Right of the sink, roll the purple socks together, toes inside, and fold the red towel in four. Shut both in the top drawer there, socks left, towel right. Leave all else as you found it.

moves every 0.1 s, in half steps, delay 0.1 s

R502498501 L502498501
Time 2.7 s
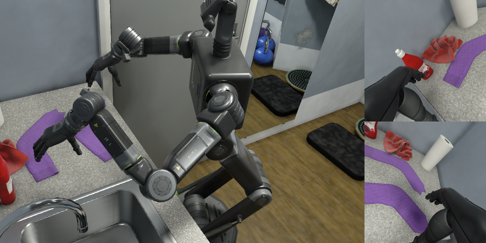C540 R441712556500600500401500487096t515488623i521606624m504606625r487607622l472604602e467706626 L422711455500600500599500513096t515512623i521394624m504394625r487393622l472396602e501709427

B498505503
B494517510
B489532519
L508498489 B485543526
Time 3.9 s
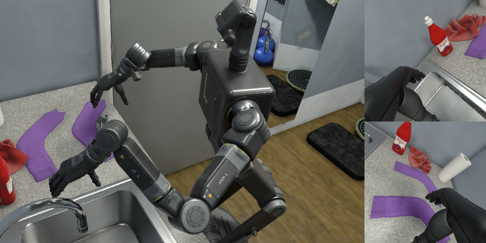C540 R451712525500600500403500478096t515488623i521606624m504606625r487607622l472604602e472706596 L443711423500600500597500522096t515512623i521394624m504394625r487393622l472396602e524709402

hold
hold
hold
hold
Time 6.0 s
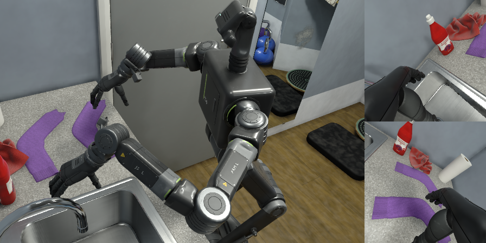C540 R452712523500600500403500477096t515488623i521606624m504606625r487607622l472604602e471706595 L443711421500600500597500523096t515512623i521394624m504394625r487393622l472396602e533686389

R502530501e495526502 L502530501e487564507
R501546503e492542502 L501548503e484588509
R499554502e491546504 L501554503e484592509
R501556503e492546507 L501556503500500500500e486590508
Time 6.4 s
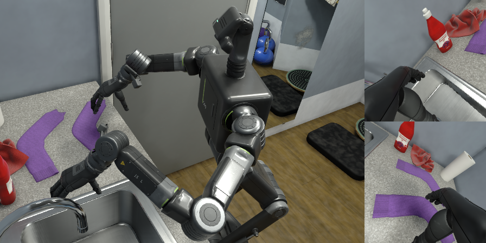C540 R452719523500600500403500477096t515488623i521606624m504606625r487607622l472604602e470711596 L443719421500600500597500523096t515512623i521394624m504394625r487393622l472396602e532697390

R504552502500500500500e490540506 L501550503e486582508
R504540502e486534504 L503538504e485574508
R504526502e483528498 L504526502e480568507
Re486514497 L504510502e482548508
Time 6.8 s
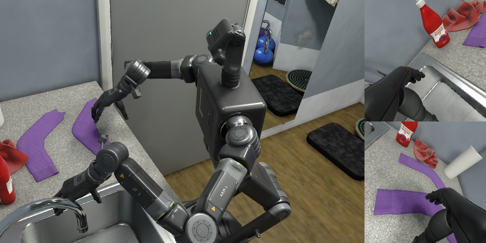C540 R452730523500600501403500477096t515488623i521606624m504606625r487607622l472604602e468719597 L443729421500600501597500523096t515512623i521394624m504394625r487393622l472396602e529714392

L502496501e490520506
hold
hold
hold
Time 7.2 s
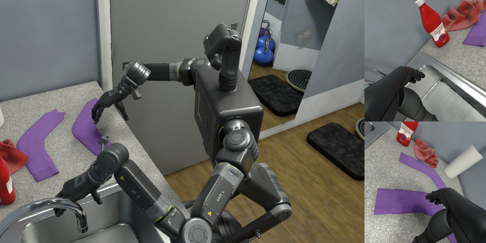C540 R452730523500600500403500477096t515488623i521606624m504606625r487607622l472604602e466721596 L444729421500600500597500523096t515512623i521394624m504394625r487393622l472396602e527720393

hold
R479502509499504502500t500505501i500495501m500494500r500495500l500496502e504490518 L488502523499498502500t500495501i500505501m500506500r500506500l500504502
R457506520499508502500t500511501i500489501m500489500r500489500l500492504e508476536 L473506545499496502500t500489501i500511501m500511500r500511500l500508504
R435510531501512503500t500511501i500488501m500488500r500488500l500492504e510464549 L458510566499494502500t500489501i500512501m500512500r500512500l500508504
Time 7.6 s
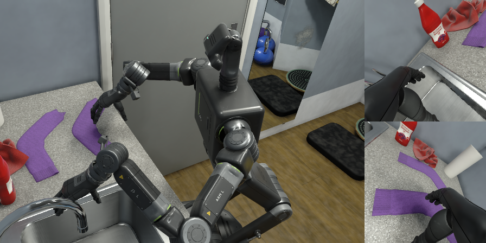C540 R449730524500600500402500479096t515491624i521602625m504603625r488604622l472602604e467720597 L442730423500600500597500524096t515509624i521398625m504397625r488397622l472398604e526721394

R425512534499512502500t500512500i500488500m500488500r500488500e512472545 L449512577499492502500t500488500i500512500m500512500r500512500
R416512534498514504500t500512500i500489500m500488500r500488500l501494503e512488532 L445514584498492504500t500488500i500511500m500512500r500512500l501506503
R412514536497516505500t500512500i500489500m500488500r500488500l501490503e511500522 L443514588498492504500t500488500i500511500m500512500r500512500l501510503
R412514536500516504500t500513500i500489500m500488500r500488500l500486502 L444514586498492504500t500487500i500511500m500512500r500512500l500514502
